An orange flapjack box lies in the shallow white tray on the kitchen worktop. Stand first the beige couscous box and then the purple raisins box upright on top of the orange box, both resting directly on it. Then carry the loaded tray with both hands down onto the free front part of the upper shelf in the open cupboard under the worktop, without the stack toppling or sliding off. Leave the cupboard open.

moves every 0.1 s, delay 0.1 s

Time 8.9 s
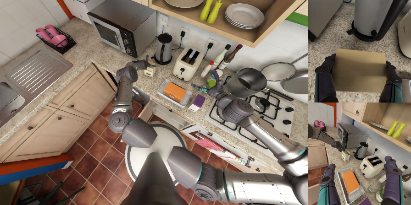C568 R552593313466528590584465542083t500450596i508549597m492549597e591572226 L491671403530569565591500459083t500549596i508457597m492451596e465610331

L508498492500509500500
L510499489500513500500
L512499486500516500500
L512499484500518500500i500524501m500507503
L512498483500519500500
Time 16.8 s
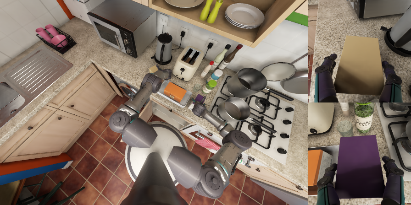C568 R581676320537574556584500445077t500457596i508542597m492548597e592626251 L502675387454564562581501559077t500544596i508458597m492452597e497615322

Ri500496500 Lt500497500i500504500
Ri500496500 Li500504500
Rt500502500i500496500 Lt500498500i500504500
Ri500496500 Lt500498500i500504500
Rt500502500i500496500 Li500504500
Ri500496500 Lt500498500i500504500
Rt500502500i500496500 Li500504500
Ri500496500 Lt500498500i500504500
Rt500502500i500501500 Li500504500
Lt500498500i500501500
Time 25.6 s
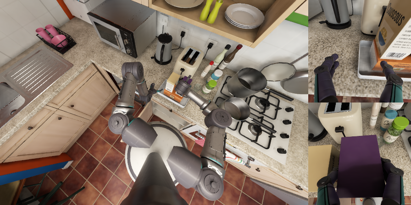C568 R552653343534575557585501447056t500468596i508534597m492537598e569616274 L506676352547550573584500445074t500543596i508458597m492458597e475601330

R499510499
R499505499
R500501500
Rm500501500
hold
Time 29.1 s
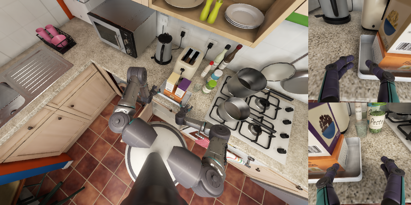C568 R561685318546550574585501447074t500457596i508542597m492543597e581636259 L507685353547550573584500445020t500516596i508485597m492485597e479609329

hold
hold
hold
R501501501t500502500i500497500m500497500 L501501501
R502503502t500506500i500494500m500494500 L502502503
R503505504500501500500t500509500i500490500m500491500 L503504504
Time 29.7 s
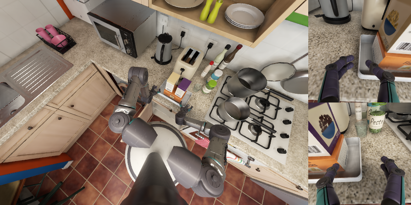C568 R561685318546550574585501447073t500458596i508542597m492542597e581636259 L507685353547550573584500445020t500516596i508485597m492485597e480609329

R504507506t500510500i500489500m500489500 L504506505
R504508507i500489500m500489500 L504508507
R504508507t500506500i500489500m500489500 L505508507
R505508507t500504500i500488500m500489500 L505508507
R505508507t500505500i500488500m500488500 L505508507
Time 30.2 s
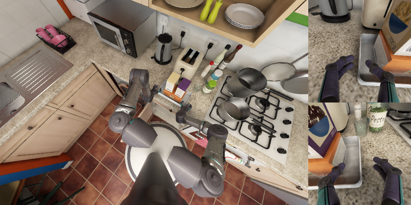C568 R563689321546550573584501446048t500469597i508528597m492528597e579637260 L509689357547550573584500445020t500516596i508485597m492485597e481612329

R504508507t500507500i500495500m500493500 L504508507
R504508507t500508500i500495500m500495500 L504508507
R505508506t500509500i500497500m500496500 L504508507
R504508506t500506500 L504507506
R503507505t500504499m500499499 L504507505
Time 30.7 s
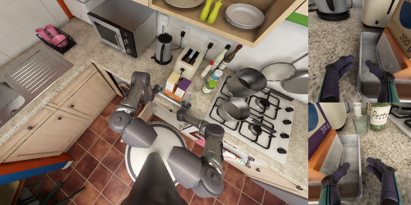C568 R566694326546550573584501446026t500479597i508517597m492517597e575640261 L512694361547550573584500445020t500516596i508485597m492485597e483618328

R503507504t500506498i500495499m500495499 L503507504
R503507503t500503500i500499500m500499500 L503507504
R502507503 L502507503
R501505503 L501505502
R501503502m500501500 L501503502
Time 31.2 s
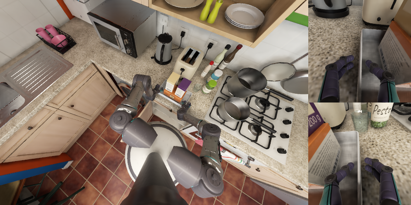C568 R568698328546550573584501446019t500484596i508514597m492514597e573641262 L513698363547550573584500445020t500516596i508485597m492485597e484622327

L501502501
R500501500
hold
hold
Rt500505500i500496500m500496500 Lt500496500i500503500m500504500
Rt500506500i500494500m500495500 Lt500495500i500505500m500505500
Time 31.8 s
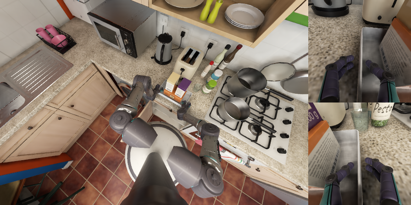C568 R568698328546550573584501446019t500484596i508515597m492515597e573641262 L514698364547550572584500445020t500516596i508485597m492485597e484622327

Rt500506500m500495500 Lt500495500m500505500
Rt500506500i500494500m500495500 Lt500495500i500505500m500505500
Rt500506500i500494500m500495500 Lt500495500i500505500m500505500
Rt500506500i500494500m500495500 Lt500495500i500505500m500505500
Rt500506500i500494500m500494500 Lt500495500i500505500m500506500
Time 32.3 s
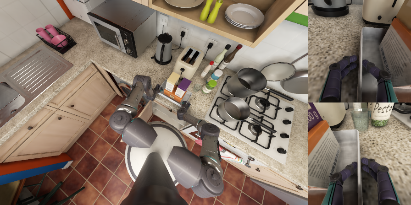C568 R568698328546550573584501446003t500493597i508507597m492508597e573641262 L514698364547550572584500445006t500509596i508491597m492492597e484622327

Rt500501499i500498499m500494499 Lt500495500i500505500m500506500
Rt500506497i500495498m500497499 Lt500500499i500505500
Rt500513493i500490495m500492496 Lt500495497i500503498m500504498
Rt500519488i500485492m500488493 Lt500488493i500508496m500509495
Rt500520487i500484491m500486492 Lt500481489i500512493m500513492
R500499500i500484491 L500498500t500481489i500512493m500514492
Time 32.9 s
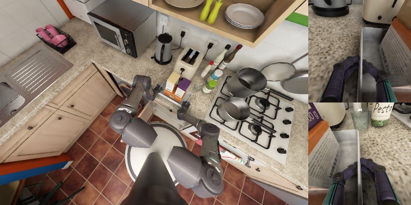C568 R568698328546550573584501446000t500495596i508505597m492505597e573641262 L514698364547550572584500445000t500506596i508496597m492496597e484622327

R500495500 L500495500i500513493
R501492500501501499500 L500492500m500514492
R500490500t500519488 L500489500
R500491499 L499491500
L499496499501500499500
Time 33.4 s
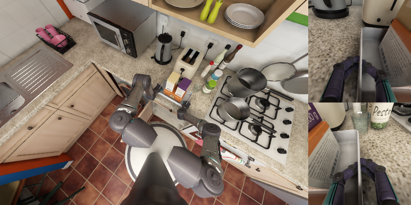C568 R568696328547550573584500445000t500496596i508505597m492505597e574640262 L514696364547550572584500445000t500505596i508496596m492496597e484620327

hold
hold
hold
R498498495 L498498496
R497498491 L496497491
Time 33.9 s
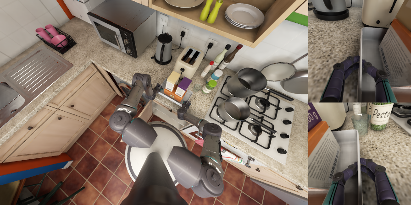C568 R567695328547550573584500445000t500496596i508505597m492505597e574640262 L513695363548550573584500445000t500505596i508496596m492496597e483619327

R497498483 L497497483
R499499474e514502486 L498498475
R501498465e518503481 L500499466
R502498459500500500500 L501499459
R502499456 L501498455
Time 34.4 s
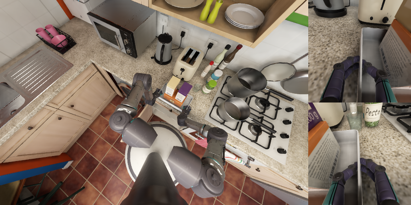C568 R567695313547550573584501446000t500495596i508504597m492505596e582640254 L513695348548549573584500445000t500505596i508496596m492496597e485619327

R502500455 L502499455
R503499454 L502500455
R503499454 L502499454
R502500455 L501499454e515517488
R501500455 L500500455
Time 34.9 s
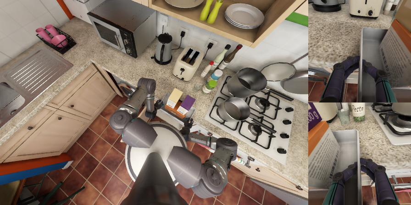C568 R568695288547550573584501446000t500495596i508504597m492505596e590641241 L514695323548549573584500445000t500505596i508496596m492496597e492627322

R500500456 L499500455
R499501458 L498501458
R498505466 L497505466
R497509476 L496510476
R497510487 L496511486
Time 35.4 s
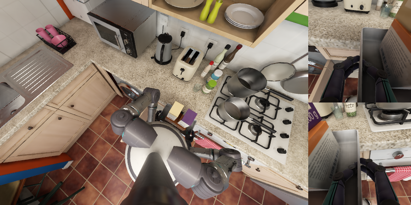C568 R568697270547550573584501446000t500495596i508504597m492504596e592642232 L514697305548549573584500445000t500505596i508496596m492496597e496637315

R498509494 L497508494
R499505498 L498504498
hold
L499500500
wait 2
R500502501e501503497 L499503500e501502500
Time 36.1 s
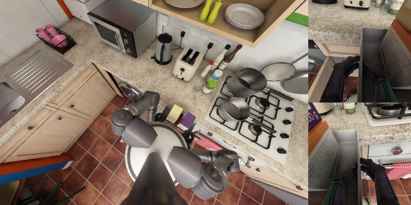C568 R567700267547550573584501446000t500495596i508504597m492504596e591645231 L513700302548549573584500445000t500505596i508496596m492496597e496641312

R500507501e501508497 L499507500e501507500
R500513500e501513499 L499512500e500512501
R500517500e500517500 L499517500e500517501
R500521500e499520501 L499522500e500521499
R501524500e499522501 L499524500e499522499
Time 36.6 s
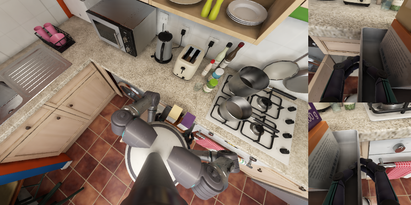C568 R567700267547550573584501446000t500495596i508504597m492504596e590646230 L513700302548549573584500445000t500505596i508496596m492496597e496643311

R501523500e499522500 L499522500e499522500
R500520500e500521500 L499520501e500520501
R500519500e500520500 L499519501e500520501
R501520500e500520500 L500519500e500520501
R501520500e500520500 L499520500e500520500
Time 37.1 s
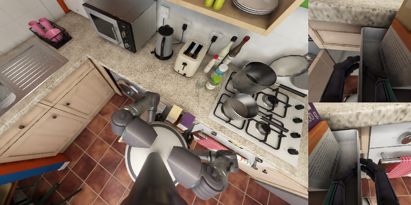C568 R567701267547550573584501446000t500495596i508504597m492504596e590646230 L513701302548549573584500445000t500506596i508496596m492496597e496642311

R500519500e500519500 L499519500e500519501
R500519501e500519501 L499519500e499519501
R500518501e501519500 L499518500e500519501
R500519500e501520500 L499519500e500519501
R501519500e500520500 L500519500e500520501
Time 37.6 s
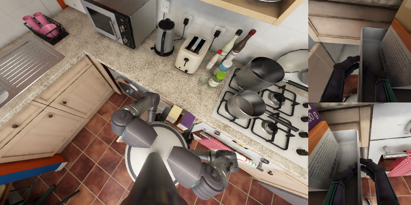C568 R567702267547550573584501446000t500495596i508504597m492504596e590647230 L513701302548549573584500445000t500506596i508496596m492496597e496643311

R501519501e501520500 L500519501e500520501
R500520501e500521500 L499520501e500520501
R500520500e500520501 L499520500e500520500
R500519500e500519501 L499519500e500520500
R501519500e501519500 L499518500e500519501
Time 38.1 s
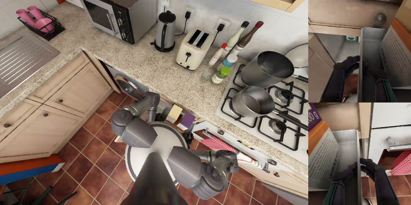C568 R567702267547550573584501446000t500495596i508504597m492504596e590646230 L513701302548549573584500445000t500506596i508496596m492496597e496642311

R501519500e501520500 L500519500e500519501
R500517500e502519500 L500517500e500518502
R500512501e503516499 L499512500e500515503
R500507501e502510500 L499507501e500509502
hold
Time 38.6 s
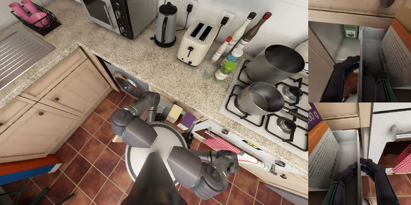C568 R567700267547550573584501446000t500495596i508504597m492504596e591645230 L513700302548549573584500445000t500506596i508496596m492496597e496641312

hold
hold
R500501499 L499501499
R500505499e500505500 L499505499e500505500
R500510500e501511500 L499510500e500510501
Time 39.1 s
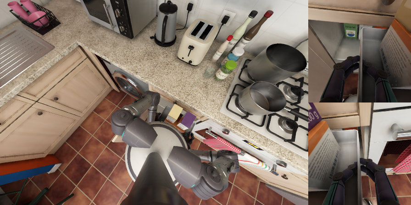C568 R567700267547550573584501446000t500495596i508504597m492504596e591646230 L513700302548549573584500445000t500506596i508496596m492496597e496642312

R501514500e501515499 L500514500e500515501
R501518500e500518500 L500517500e500518501
R500522500e499521500 L499522500e499521500
R500526500e498523501 L499526500e499524498
R500523500e499522501 L499523500e500522499
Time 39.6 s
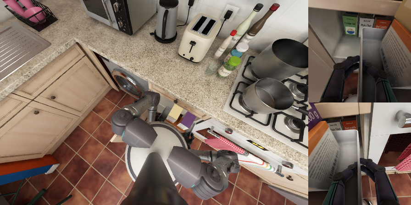C568 R567701267547550573584501446000t500495596i508504597m492504596e591645230 L513700302548549573584500445000t500506596i508496596m492496597e496641312

R500521499e500521500 L499521500e500521500
R500520500e500520500 L499520500e500520500
R500518500e500519500 L499518500e500519501
R500519500e500519500 L500518500e499519501
R501519500e500519500 L500519500e500519501
